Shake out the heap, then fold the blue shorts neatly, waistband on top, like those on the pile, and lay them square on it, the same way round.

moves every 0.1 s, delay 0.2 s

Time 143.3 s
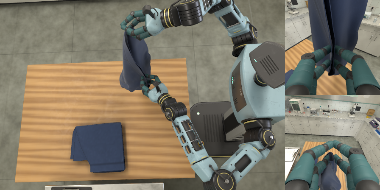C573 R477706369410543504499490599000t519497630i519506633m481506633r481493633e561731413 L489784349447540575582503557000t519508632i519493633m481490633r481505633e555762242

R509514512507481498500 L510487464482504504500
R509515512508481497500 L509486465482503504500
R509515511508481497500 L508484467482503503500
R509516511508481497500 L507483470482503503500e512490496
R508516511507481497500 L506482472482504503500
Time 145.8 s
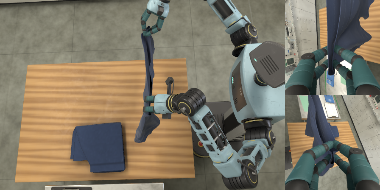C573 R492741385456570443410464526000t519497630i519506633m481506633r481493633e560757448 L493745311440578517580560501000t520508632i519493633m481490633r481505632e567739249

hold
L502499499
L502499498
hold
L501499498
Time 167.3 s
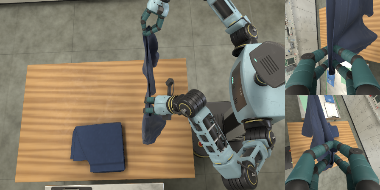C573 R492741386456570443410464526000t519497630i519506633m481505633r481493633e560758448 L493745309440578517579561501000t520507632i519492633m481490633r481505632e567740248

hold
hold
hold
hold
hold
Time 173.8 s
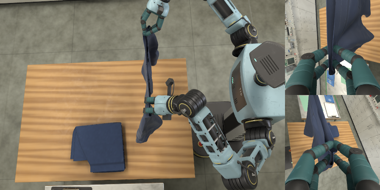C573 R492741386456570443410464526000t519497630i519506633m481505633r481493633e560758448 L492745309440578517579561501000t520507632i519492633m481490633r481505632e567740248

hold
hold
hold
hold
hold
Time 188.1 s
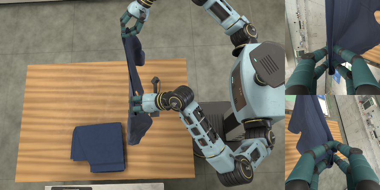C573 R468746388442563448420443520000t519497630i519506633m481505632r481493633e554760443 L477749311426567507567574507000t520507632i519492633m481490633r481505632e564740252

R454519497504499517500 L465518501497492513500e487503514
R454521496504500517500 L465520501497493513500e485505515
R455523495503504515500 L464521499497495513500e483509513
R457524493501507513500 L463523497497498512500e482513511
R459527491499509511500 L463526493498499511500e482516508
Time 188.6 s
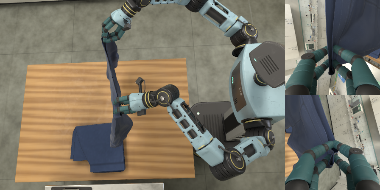C573 R447754387430552450435426515000t519497630i519506633m481505632r481493633e548764438 L461756313415552496552585510000t519507632i519492633m481490633r481505632e558741257

R461528489497510510500 L463530490498500510500e482518507
R463531488497510510500 L464532488498500509500
R466531488497510509500 L465531487498500509500
R474526490498508508500 L472526489498500507500
R482518492498506506500 L480520491499501506500
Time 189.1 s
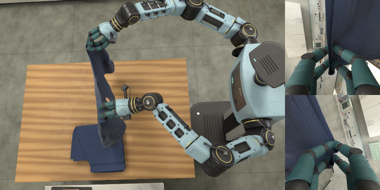C573 R429766384418540459448418524000t519497630i519506633m481505633r481493633e543770432 L444768310409540493539592508000t519507632i519492633m481490633r481504632e551747261

R492510496 L490510495
R498503498 L497504497500500502500
hold
hold
hold
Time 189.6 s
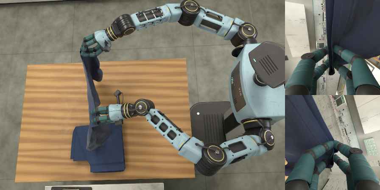C573 R422773382413534464455415528000t519497630i519506633m481505633r481493633e540774427 L436775308406534493534594507000t520507631i519492633m481491632r481505632e547753262

hold
hold
hold
Li500546461
R505503500501500501500 L504502499
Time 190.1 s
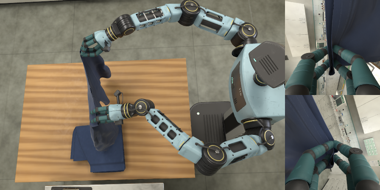C573 R422773382413534464455415528000t519497630i519506633m481505633r481493633e540774427 L436775308406534493534594507000t520507631i519492633m481491632r481505632e547753262

R508511501502499501500 L507510500
R514521502504498500500 L513520501500500499500
R520531504506496500500e509510523 L519531503500500498500e501504493
R525538506507495500500 L525537505501500497500e501505492
R529541507507494500500 L529539506501500496500e501505492
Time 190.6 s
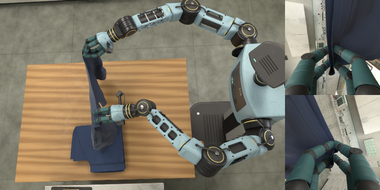C573 R424777382413535464455414525000t519497630i519506633m481505633r481493633e541775430 L439779308407535493534594507000t519507631i519492633m481491632r481505632e547754261

R532542508508493499500 L531539507502500495500e500507491
R534539508509491498500 L532537507501500495500e500506492
R536538508509491498500 L534536507502500495500e500506493
R537536508509491498500 L535536507502500494500
R538536508509491498500 L536535507502500494500
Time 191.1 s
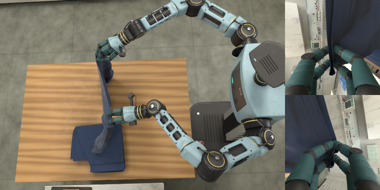C573 R436794385417540460453413511000t519497630i519506633m481505633r481493633e548780443 L450796311409540493539592508000t519507631i519492633m481491632r481505632e548755257

R538535509509490498500 L536534508502500494500
R538535509509490498500 L537533508501500494500
R538535509509490498500 L537533508501500494500e498506499
R538535508508491498500 L536533508501500494500e497506500
R538535508508492498500 L536533508502500495500e496507502
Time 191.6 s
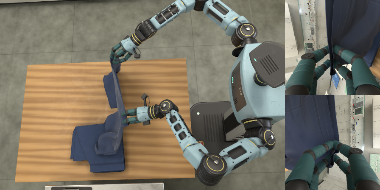C573 R451809388424547455450414494000t519497630i519506633m481505633r481493633e557785453 L465811314412547494546588509000t519507632i519492633m481491632r481505633e548758254

R538535508507492499500 L536534507502500495500e495509502
R537536508507492499500 L536535507502499495500
R537536508507492499500 L535535507501500495500
R537536509507492499500 L535534507501500495500
R538535509506492499500 L536534508501500495500e491513508
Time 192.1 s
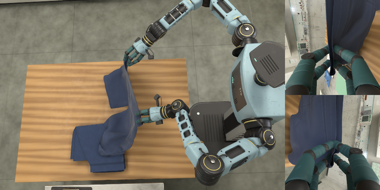C573 R467825391430553452450416479000t519497630i519506633m481505633r481493633e567788461 L480826317416553495553584511000t519507632i519492633m481491632r481505633e547761254

R538535508506492498500 L536534508501500495500e491514509
R538536508506492498500 L536534508501500496500e490515511
R537537508507492498500 L535535507501500496500e490518511
R537536508506493499500 L535536507501500496500e489520513
R536537508505494499500 L535536507501500496500m500542466e489522514
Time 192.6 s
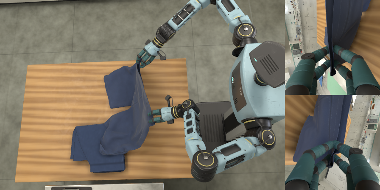C573 R481838395436558450451419468000t519497630i519506633m481505633r481493633e577790465 L494839320419558496558581512000t519507632i519492633m481492632r481505633e543767257

R536537507503496498500 L535536507501500497500e489524516
R536537507503497498500 L535537507501500497500
R535537507502498498500 L535538507501500497500e492534514
R535537507502497498500 L535537507e496542511
R534537507502497498500 L535537507501500498500e497543511
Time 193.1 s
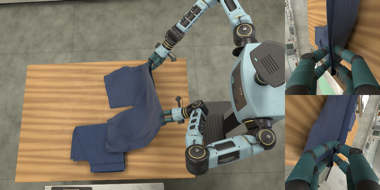C573 R497856398442563449453422459000t519497630i519506633m481505633r481493633e585791468 L510856323422563496562578513000t519507631i519492633m481492632r481505633e539777264

R535536507502497498500 L534537507501500498500e501548507
R535537507502498498500 L535537507501500497500e504548509
R536536507502498498500 L535537507e505544512
R536535507502497498500 L536536508501500498500e507542513
R536535508502497498500 L537535508501501497500e511543511
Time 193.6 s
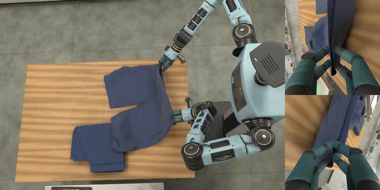C573 R511872401445566448452424455000t519497630i519506633m481505633r481493633e591792469 L524873326425566496565575514000t519507632i519492633m481492632r481505633e538796268

R535533508502497498500 L534532507e514541507
R530528506502497498500 L529527505e515537503
R526523504 L525522505501500498500e515532502
R524520503501498499500 L522519504e516529500
R523518504501498499500 L520517504e516526498
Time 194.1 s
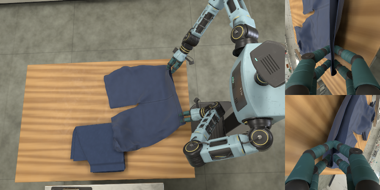C573 R525886405449568447452427452000t519497630i519506633m481506633r481493633e594795469 L538886329426568497567573514000t519507632i519493633m481492632r481505633e543814272

R520515505 L518515503500500499500e514521499
R514509504501499500500 L513510502
hold
R503501501
hold
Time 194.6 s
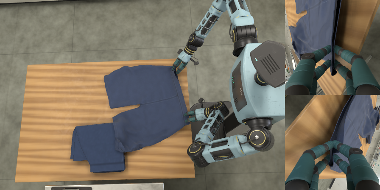C573 R533892406451569447453428450000t519497630i519506633m481506633r481493633e599798469 L545893331427569497568572514000t519507632i519492633m481492632r481505633e549824273

hold
L501499499
hold
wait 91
B496499500
B485497500
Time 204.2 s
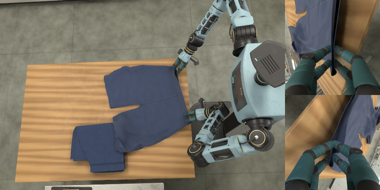C573 R533893406451569447453428450000t519497630i519506633m481506633r481493633e599798469 L545893331428569497568572514000t519507632i519493633m481492632r481505633e549825273

B470494500
B458492500
B455491499
B463492499
B478495500
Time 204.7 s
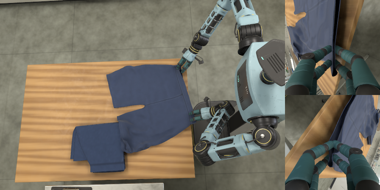C573 R543893408451569447452428450000t519497630i519506633m481506633r481493633e610798471 L556893333428569497568572514000t519507632i519493633m481492632r481505633e560825275

hold
hold
hold
hold
hold
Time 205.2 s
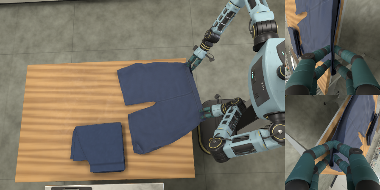C573 R554893411451569447453428450000t519497630i519506633m481506633r481493633e621798474 L567893336428569497568572514000t519507632i519493633m481492632r481505633e570824277

hold
hold
hold
hold
R501499499
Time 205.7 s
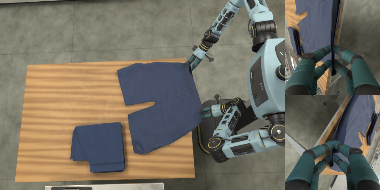C573 R555893411451569447453428450000t519497630i519506633m481506633r481493633e621798474 L567893336428569497568572514000t519507632i519493633m481492632r481505633e570825277

hold
hold
hold
hold
hold
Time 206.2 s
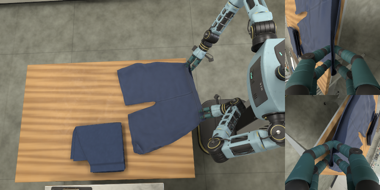C573 R554893411451569447453428450000t519497630i519506633m481506633r481493633e621798474 L567893336428569497568572514000t519507632i519493633m481492632r481505633e570825277

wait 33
R502502500 L501502499
R503505500 L502505499e506506497
R504508500 L504509500e509510496
R505511500 L505511500e511513496
R505513500 L505513499e511513497
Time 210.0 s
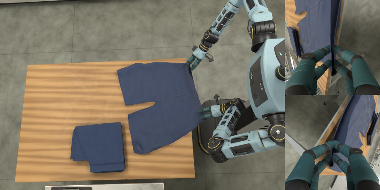C573 R554894411451569447453428450000t519497630i519506633m481506633r481493633e621799473 L567894336428569497568572514000t519507632i519493633m481492632r481505633e571825277

R505513500 L505513499e511512497
R504511500 L504511499e510510497
R504508499 L503508500e509509497
L502505499
R502501499
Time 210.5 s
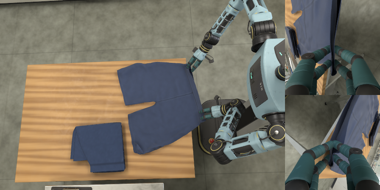C573 R556898411451569447453428450000t519497630i519506633m481506633r481493633e622803472 L568899336428569497568572514000t519507632i519493633m481492632r481505633e575830276

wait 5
L500500499
hold
hold
hold
L501499499
hold
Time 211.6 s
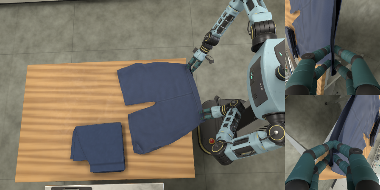C573 R556900411451569447453428450000t519497630i519506633m481506633r481493633e622804472 L568900336428569497568572514000t519507632i519493633m481492632r481505633e577832275

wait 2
Rt500526482i500458464m500458464r500544463
Rt500514490i500471479m500472479r500530478
Rt500495498i500497494m500497494r500504493
Rt500484500i500514498m500513498r500488497
Rt500486501m500515499r500487498
Ri500513501m500516500r500486500
Rt500496501m500507501r500494501
Rm500501501r500499501
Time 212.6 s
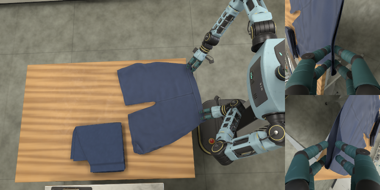C573 R556900411451569447453428450017t519482630i519516630m481517630r481483630e622804472 L568900336428569497568572514000t519507632i519493633m481492632r481505633e577832275

hold
hold
Rm500499500
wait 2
R503499501
R505498504
R508497507
R509495509
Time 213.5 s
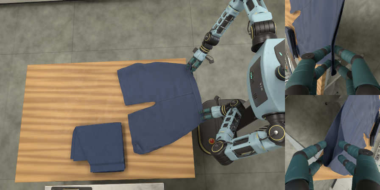C573 R556900411451569447453428450023t519480631i519520631m481520631r481480631e623804472 L568900336428569497568572514000t519507632i519493633m481492632r481505633e577832275

R511495510
R511495511
R512495511
R511495510
R509496508
